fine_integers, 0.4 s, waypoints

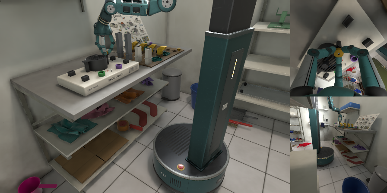R 388 367 924, 0 0 -100, -91 -42 0, 19, tips 0 -17 151, 15 9 151, -17 10 152. Base. Camera -515 821 1199, 67 -54 -50, -64 -77 -2
38848,36695,92371,-26449,16911,1,1942,0,-1716,15112,1538,888,15122,-1654,955,15178,0,0,0

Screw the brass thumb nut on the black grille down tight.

38767,36732,92546,-22078,22312,29,1865,0,1046,13338,-1737,-998,12349,1952,-1149,12185,-1,0,3
